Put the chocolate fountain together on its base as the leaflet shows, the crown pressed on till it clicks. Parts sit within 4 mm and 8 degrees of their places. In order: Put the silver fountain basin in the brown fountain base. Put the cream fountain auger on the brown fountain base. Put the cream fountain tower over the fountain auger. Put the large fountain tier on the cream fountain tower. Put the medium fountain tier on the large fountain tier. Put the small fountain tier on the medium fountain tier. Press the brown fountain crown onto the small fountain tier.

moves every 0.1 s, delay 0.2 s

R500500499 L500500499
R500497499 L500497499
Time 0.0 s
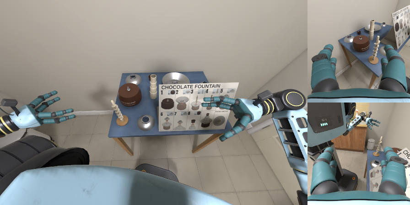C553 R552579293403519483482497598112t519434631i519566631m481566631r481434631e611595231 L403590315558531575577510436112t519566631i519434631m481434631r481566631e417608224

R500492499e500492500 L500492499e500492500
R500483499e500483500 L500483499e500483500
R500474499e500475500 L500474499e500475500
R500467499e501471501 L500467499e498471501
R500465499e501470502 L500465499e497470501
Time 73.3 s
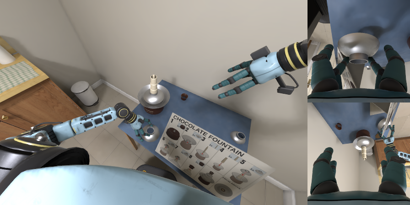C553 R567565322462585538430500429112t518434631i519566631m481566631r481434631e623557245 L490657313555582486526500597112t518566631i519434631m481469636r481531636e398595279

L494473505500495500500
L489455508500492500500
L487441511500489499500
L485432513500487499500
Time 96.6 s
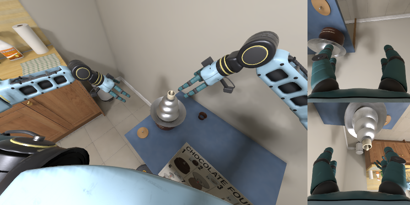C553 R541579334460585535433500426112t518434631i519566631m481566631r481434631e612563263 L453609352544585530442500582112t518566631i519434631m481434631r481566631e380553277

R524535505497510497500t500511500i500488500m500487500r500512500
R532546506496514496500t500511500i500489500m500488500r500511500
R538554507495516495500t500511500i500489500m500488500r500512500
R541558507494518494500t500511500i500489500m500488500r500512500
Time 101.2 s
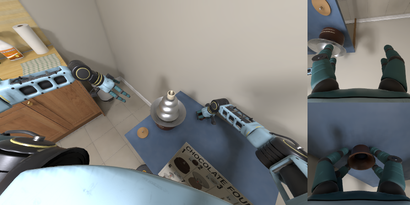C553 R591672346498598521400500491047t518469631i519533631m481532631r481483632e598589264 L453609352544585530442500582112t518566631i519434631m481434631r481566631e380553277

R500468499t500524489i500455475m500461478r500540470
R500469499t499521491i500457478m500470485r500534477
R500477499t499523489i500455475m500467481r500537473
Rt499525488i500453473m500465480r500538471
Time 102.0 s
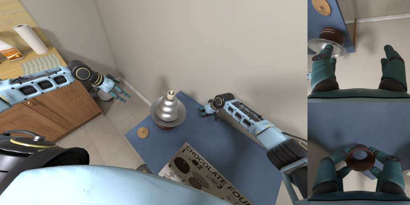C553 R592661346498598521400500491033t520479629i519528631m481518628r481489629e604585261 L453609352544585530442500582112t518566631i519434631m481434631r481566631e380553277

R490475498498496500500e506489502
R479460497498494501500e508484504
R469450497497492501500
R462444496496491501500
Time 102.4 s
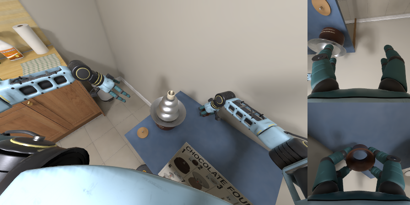C553 R590657346498598520401500489033t520479629i519528631m481518628r481489629e604584261 L453609352544585530442500582112t518566631i519434631m481434631r481566631e380553277

R459442496496490500500
R457441496496490500500
R457441496496489500500t498525488i501453472m501466480
R457441496496489500500
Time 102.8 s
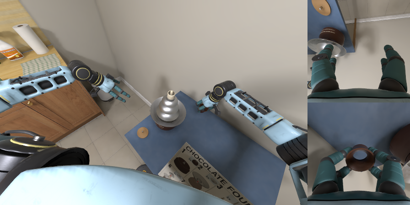C553 R579640345496599516402499480033t520479629i519528631m481518628r481489629e606578263 L453609352544585530442500582112t518566631i519434631m481434631r481566631e380553277

R457441496496490500500
R457441496496490499500
R456441496496490499500
R456441496496490499500i501453472m501466481r501538472
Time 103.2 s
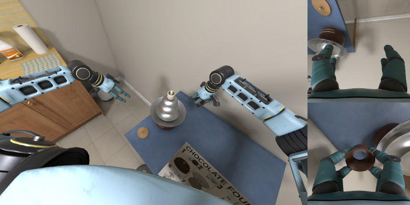C553 R565622344495599512405499469033t520479629i519528631m481518628r481489629e604573268 L453609352544585530442500582112t518566631i519434631m481434631r481566631e380553277

R457441496496490499500i501453472m501466481r501538472
R457441496496490499500i501453472m501466481r501537472
R456442495497489499500i501453471m501466480r501537472e471467525
R452447495497489499500i501453472m501466481r501537473e468461524
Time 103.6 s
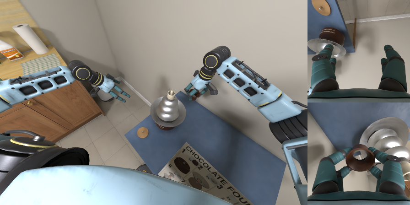C553 R552604343495600508409499459033t520479629i519528631m481518628r481489629e598566276 L453609352543585530442500581112t518566631i519434631m481434631r481566631e380553277

R448456494497489498500i501453472m501466481r501537473e466459522
R444475494497490498500i501453472m501466481r501537473e462466519 Le500503501
R444494494497491498500i501453472m502466481r501537473e462480515
R457513495498493499500i501453472m502466481r501537473
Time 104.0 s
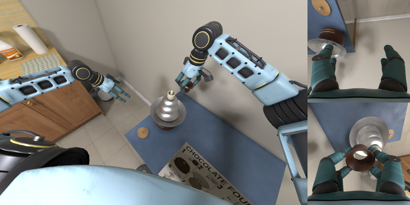C553 R535587342497600504415499448033t520479629i519528631m481518628r481489629e586552285 L453609352543585530442500581112t518566631i519434631m481434631r481566631e380553277

R473522496i501453471m502467481r501537473
R488520497i502453471m502467481r501537473
R496512498i502453471m502467481r502537473
Ri502453471m502467481r502537473
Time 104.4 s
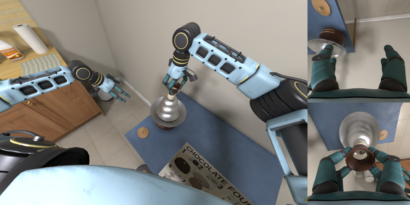C553 R524591341498600501418499443033t520479629i519528631m481518628r481489629e580551287 L453609352544585530442501581112t518566631i519434631m481434631r481566631e381553277

Ri502453471m502467481r502537473
Ri502453471m502467481r502537473
Ri502453471m502467481r502537473
Ri502453471m502467481r502537473
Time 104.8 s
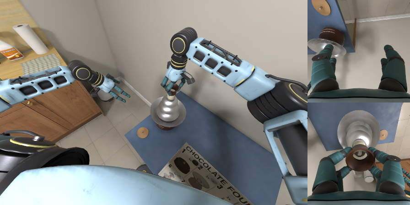C553 R523594341498600501418499443033t520479629i519528631m481518628r481489629e579553287 L453609352544585530442500582112t518566631i519434631m481434631r481566631e380553277

Ri502453471m502467481r502537473
R502500498t498525488i502453471m502467481r502537473
R502500498i502453471m502467481r502537474
Ri502453471m502467481r502537474
R502499498i502453471m502467481r502537474
Ri502453471m502467481r502537474
Ri502453470m502467481r502537473
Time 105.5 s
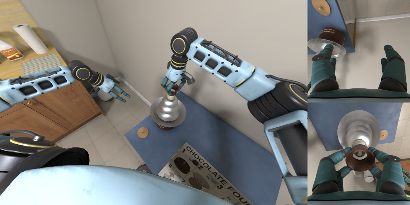C553 R523594341498600502418499443033t520479629i519528631m481518628r481489629e579553287 L453609352544585530442500582112t518566631i519434631m481434631r481566631e380553277

Ri502453470m502467481r502537473
Ri502453470m503467481r502537473
R501500499i502453471m503467481r502537474
R500502499500500499500i502453471m503467481r502537474
R500504499i502453470m503467481r502537473
R500506498i502453470m503467481r502537473
R501508498i502453470m503467481r502537474
R501509498i502453470m503467481r502537474
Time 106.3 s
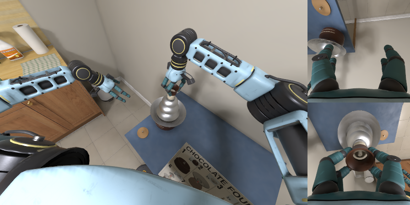C553 R523594341498600501418500443033t520479629i519528630m481518628r481489629e579553287 L453609352544585530442500582112t518566631i519434631m481434631r481566631e380553277

R501510499i502453470m503467481r503537474
R501509499i503453470m503467481r503537474
R501509499i503453470m503467481r503537474
R501509498i503453470m503467481r503537474
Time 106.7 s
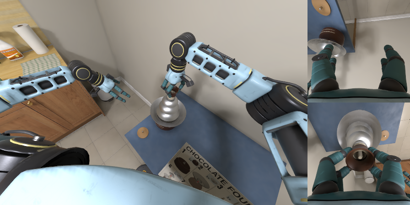C553 R523597341499600501418500443033t520479629i519528630m481518628r481489629e579555287 L453609352544585530442500582112t518566631i519434631m481434631r481566631e380553277

R501507498i503453470m503467481r503537474
R501507498i503453470m503467482r503537474
Ri503453470m503467482r503537474
R501503499i503453470m503467482r503537474
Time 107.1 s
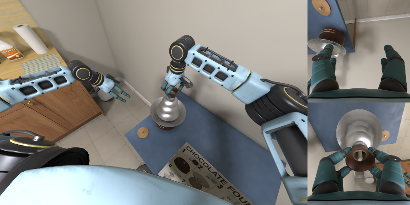C553 R523599341498600502418500443033t520479629i519528630m481518628r481489629e579556288 L453609352544585531442500582112t518566631i519434631m481434631r481566631e381553277

R501500499i503453470m503467482r503537474
R501496499i503453470m503467482r503537474
R501494498i503453470m503467482r503537474
Ri503453470m503467482r503537474
Ri503453470m503467482r503537474
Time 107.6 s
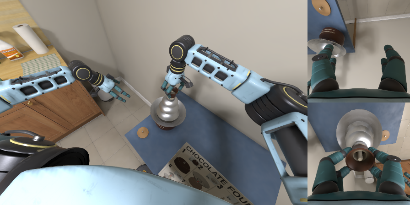C553 R523599341499600501418500443033t520479629i519528630m481518628r481488629e579556287 L453609352544585530442501582112t518566631i519434631m481434631r481566631e380553277

R501496497501500500500i503453470m503467482r503537474
R501497498i503453470m503467482r503537474
Ri503453470m504467482r503537474
Ri503453470m504467482r503537474
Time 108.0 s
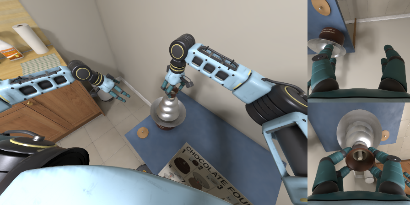C553 R523598340499600502418500443033t520479629i519528630m481518629r481488629e579555287 L453609352544585530442500582112t518566631i519434631m481434631r481566631e380553276

Ri503453470m504467482r503537474
Ri503453470m504467482r503537474
Rt499517493i502466484m503477489r502526485
R501501498t500504499i501491498m501494498r501507497
R501503498t500499500i500502500m500502500r500499500
Rt500497500i500503500m500503500r500497500
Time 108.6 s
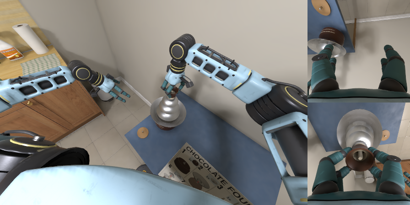C553 R523598341499600502418500443034t520478629i519528630m481518629r481488629e579555287 L453609352544585530442501582112t518566631i519434631m481434631r481566631e380553276

Rt499494500i500506500m500508500r500491500
Rt499488501i500509500m500514501r500478501
Rt499489502i500510500m500516502r500478501
Rt499495502i500503501r500487501
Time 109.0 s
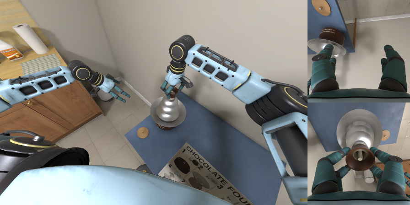C553 R523599341499600502418500443044t520473629i519533631m481524629r481482630e579556287 L453609352544585530442500582112t518566631i519434631m481434631r481566631e380553277

Ri500497500m500504501
R500496498t500492500i500504500m500508500r500491500
R500484498t500480500i500517500m500519500r500480500
R505474496501499501500t500473500i500528500m500529500r500470500
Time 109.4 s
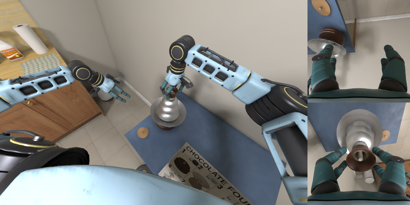C553 R523599341499600502418500443056t518465631i519537631m481536631r481465631e579556287 L453609352544585530442500582112t518566631i519434631m481434631r481566631e380553277

R518472491504497503500t500480500
R533481484508494505500t500487499
R549498477511492508500e564510468
R559512472513490510500i500502500e575518453
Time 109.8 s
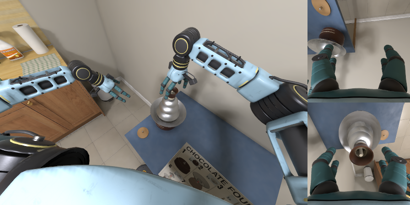C553 R526592340497600504419500441108t519438632i519563631m481563631r481437631e581554287 L453609352544585530442501582112t518566631i519434631m481434631r481566631e381553277

R564522470513489512500
R565527468513488513500
R565528468513488513500
R565529468513488513500
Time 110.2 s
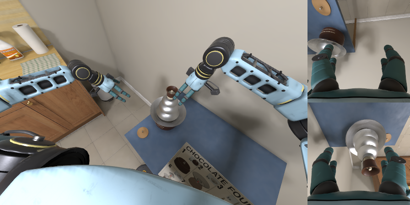C553 R542595333485597517425501433112t519434631i519566631m481566631r481434631e602557274 L453609352544585530442501582112t518566631i519434631m481434631r481566631e380553277

R565528469512488513500
R562526472511489513500
R551521477509491511500
R538515483507494508500
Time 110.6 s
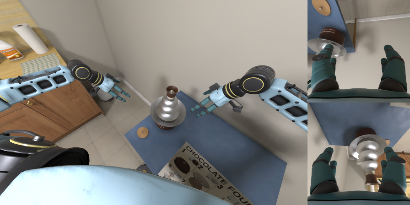C553 R564605323466590528436500423112t519434631i519566631m481566631r481434631e623564242 L453609352544585530442501582112t518566631i519434631m481434631r481566631e380553277

R522509490
R511504495
hold
hold
